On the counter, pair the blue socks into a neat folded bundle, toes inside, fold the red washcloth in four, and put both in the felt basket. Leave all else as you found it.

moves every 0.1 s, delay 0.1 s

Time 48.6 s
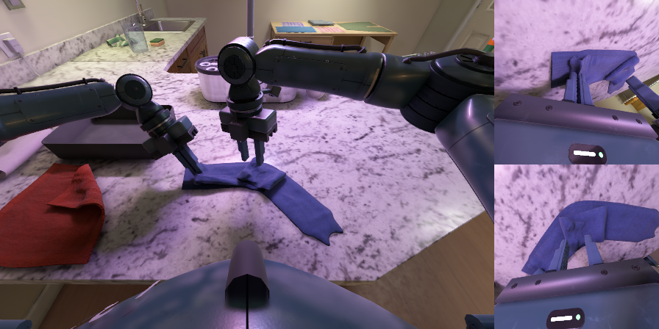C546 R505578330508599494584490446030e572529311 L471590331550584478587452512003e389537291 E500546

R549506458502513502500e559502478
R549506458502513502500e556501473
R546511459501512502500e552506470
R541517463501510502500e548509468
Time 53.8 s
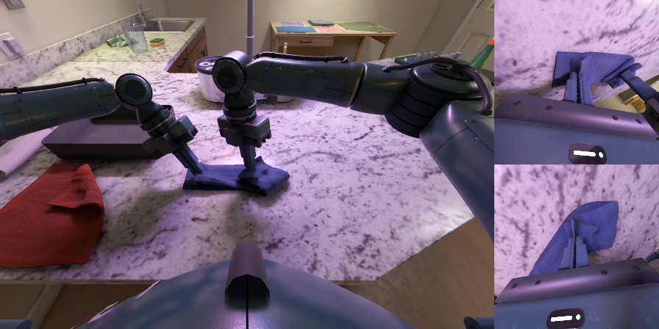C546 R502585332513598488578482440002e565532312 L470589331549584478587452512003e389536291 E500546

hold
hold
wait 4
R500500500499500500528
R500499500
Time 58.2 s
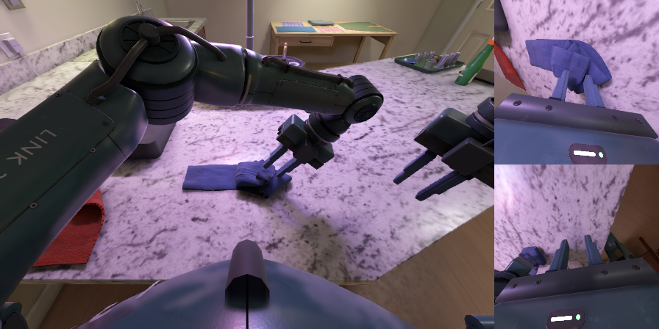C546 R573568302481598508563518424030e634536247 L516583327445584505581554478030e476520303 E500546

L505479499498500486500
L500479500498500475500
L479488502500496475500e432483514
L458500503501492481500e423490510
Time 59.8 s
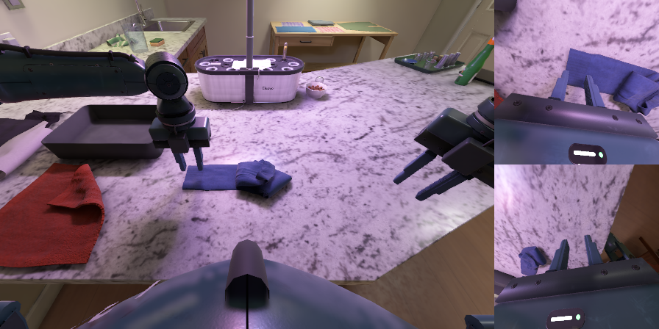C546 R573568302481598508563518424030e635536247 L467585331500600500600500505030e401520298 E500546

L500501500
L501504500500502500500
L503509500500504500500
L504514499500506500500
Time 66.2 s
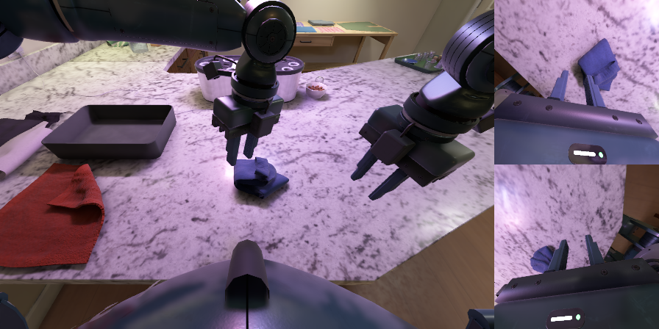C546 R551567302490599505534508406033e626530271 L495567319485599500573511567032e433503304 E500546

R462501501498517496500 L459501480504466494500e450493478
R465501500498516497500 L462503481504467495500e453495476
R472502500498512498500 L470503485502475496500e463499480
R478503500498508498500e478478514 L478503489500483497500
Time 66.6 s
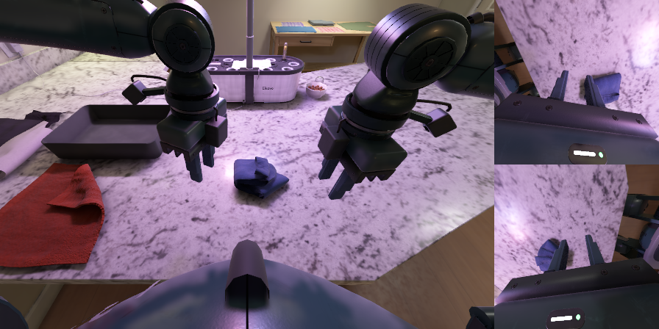C546 R536567302496600502512502401033e612525289 L478567311494600500534502594032e411501295 E500546

R483503500499506498500e481451499 L482502491500487498500
R485502500500506499500e480436488 L482502491500488498500
R486502501500507499500e476440485 L482503491501488497500
R486502502499507499500e472451488 L483503492501488497500
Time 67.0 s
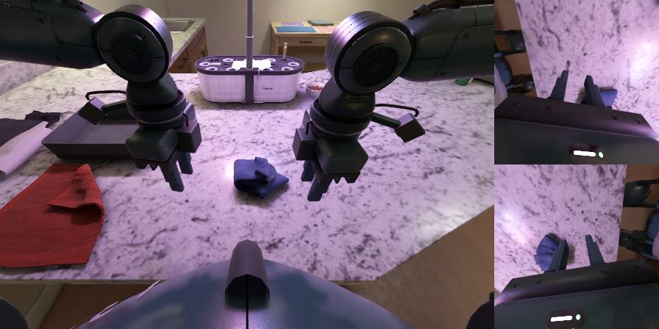C546 R528569302499600500503500400033e603508290 L470569307498600500515501599032e401502289 E500546

R488502502499505499500e474463491 L485503494500490498500
R493501501500503499500e484479494 L491501496500494499500
Re495493498
hold
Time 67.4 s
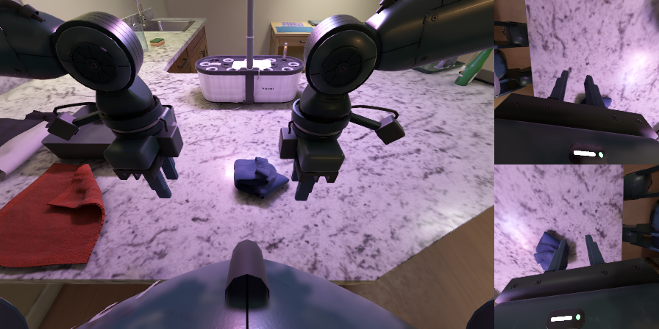C546 R523569302501600499496500400033e593492286 L465569304501600501503499600032e393504284 E500546

hold
L500501500
hold
L500501500
L499501500
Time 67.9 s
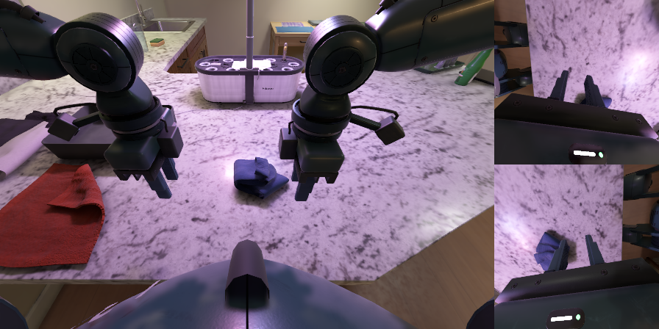C546 R523569302501600499496500400033e593492286 L465570304501600500503500600032e393504284 E500546

hold
hold
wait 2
B500502500
B499505500
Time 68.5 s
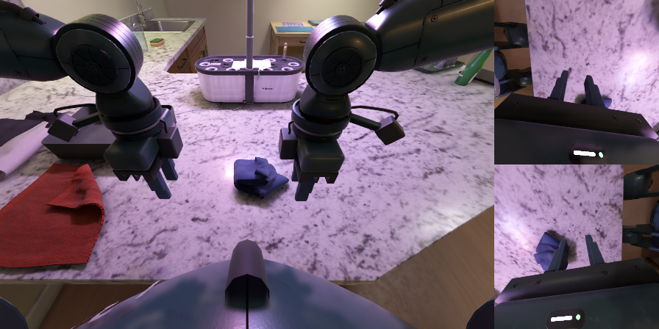C546 R523569302501600499496500400033e593492286 L465570304501600500503500600032e393504283 E500546

B498508500
R499500500 B498512499
B497515499
B497519499
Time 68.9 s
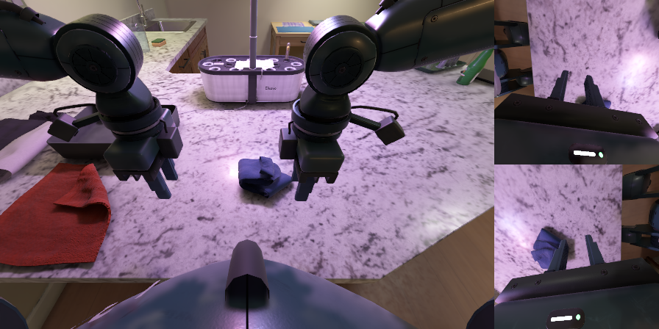C546 R523569302501600500496500400033e593492287 L465570304501600500503500600032e394504284 E500546

B496522500
B496524499
B495527499
B495529499
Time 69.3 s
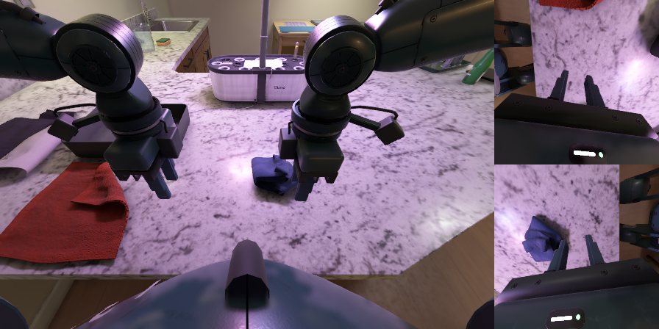C546 R523569302501600499496500400033e594492287 L465570304501600500503500600032e394504284 E500546

B494532499
B494534499
B494535499
B494537499
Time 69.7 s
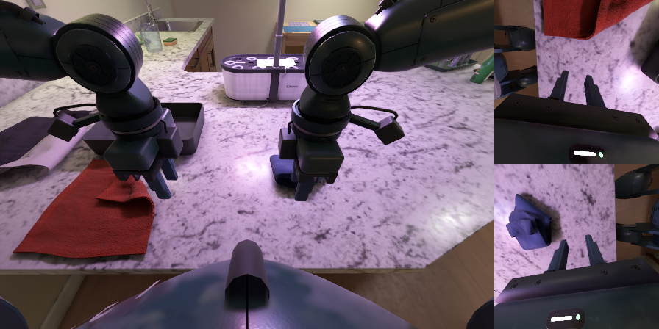C546 R523569302501600500496500400033e595492287 L465570304501600500503500600032e395504284 E500546

B493538499
B493539498
L500500500 B493540498
B493540499
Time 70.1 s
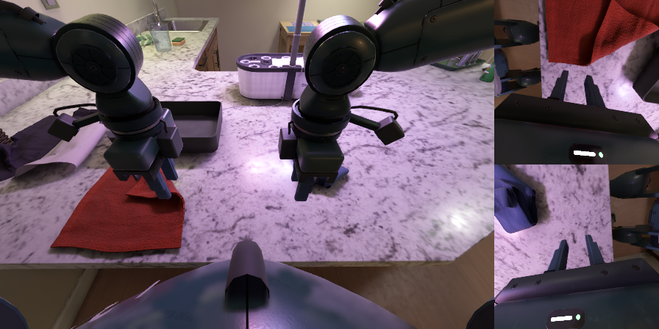C546 R523569302501600500496500400033e595492287 L465570304501600500503500600032e395504284 E500546

B493540499
B493540499
B493540498
B493538499
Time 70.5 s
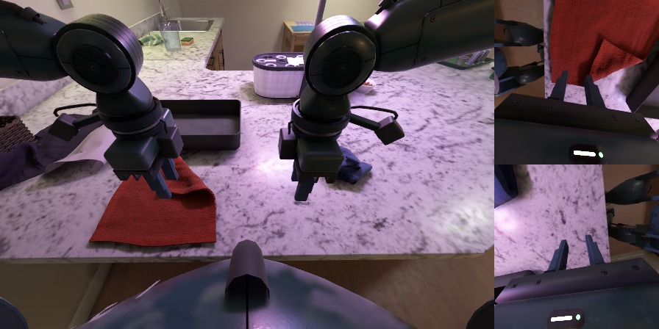C546 R523569302501600499496500400033e595492287 L465570304501600500503500600032e395504284 E500546

B493537499
B493535499
B494534498
B495532499
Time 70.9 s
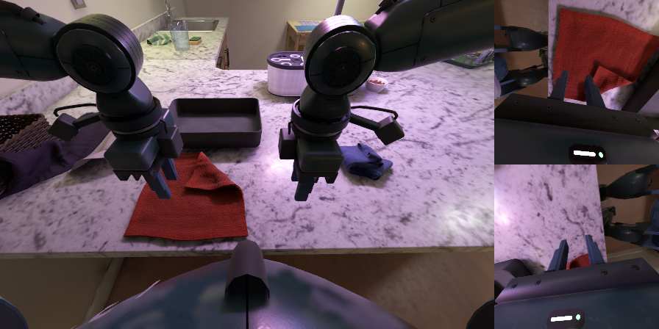C546 R523569302501600500496500400033e595492287 L465570304501600500503500600032e395504284 E500546

B495530499
B495527499
B495525499
B496522499
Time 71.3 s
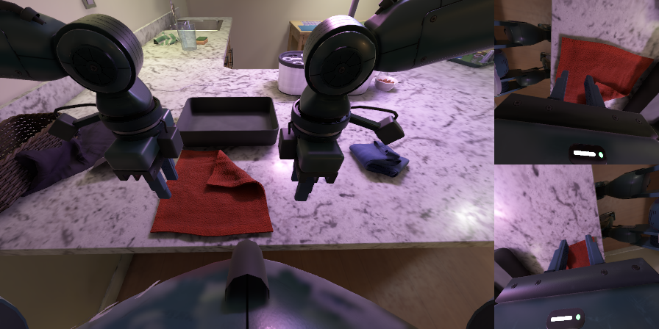C546 R523569302501600500496500400033e594492287 L465570304501600500503500600032e394504284 E500546

B497519499
B497515500
B498512500
B498509500
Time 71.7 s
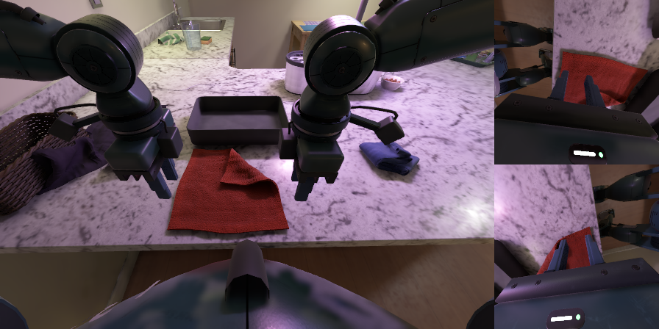C546 R523569302501600499496499400033e593492286 L465570304501600500503500600032e394504284 E500546

B499506500
hold
hold
hold
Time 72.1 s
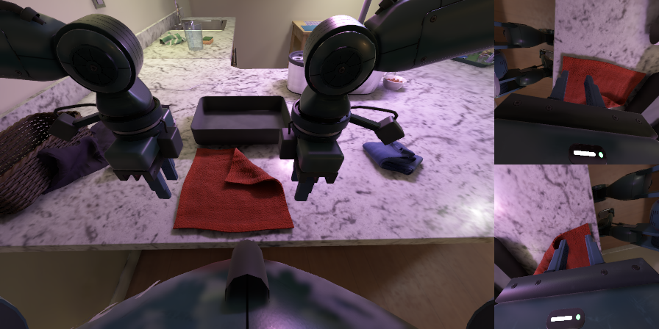C546 R523569302501600500496500400033e593492286 L465570304501600500503500600032e393504284 E500546

R499508500e495497500 L500507499
R497517499e489492500 L501517499
R495529498e477486501 L502529498
R494536499501500501500e467483502 L502536497500500501500
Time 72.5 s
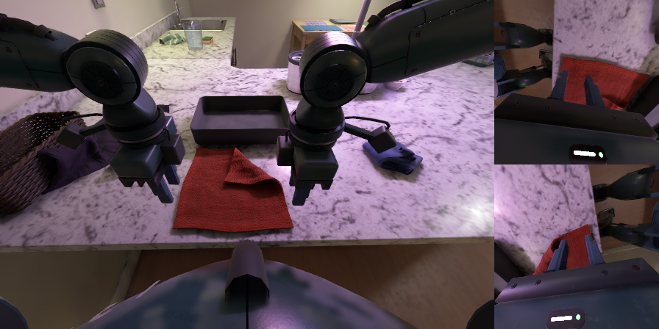C546 R523574302501600499497499400033e590490287 L465575304501600500503500600032e393505284 E500546

R495533499e468486502 L501532497
R496522499e475491501 L501522499
R498511499e486496500 L501511499
hold
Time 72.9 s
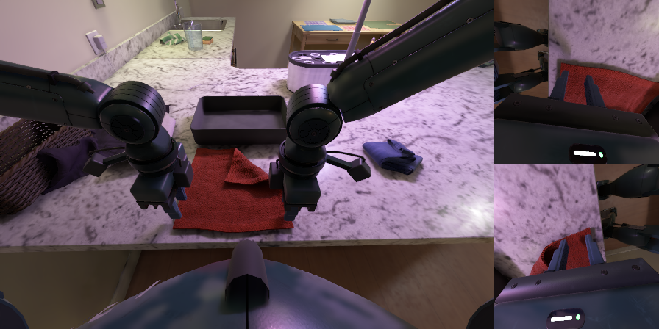C546 R520587301500600500496500400033e578485287 L466587303500600500503500600032e395509289 E500546

hold
hold
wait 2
R499500500 L500499501
hold
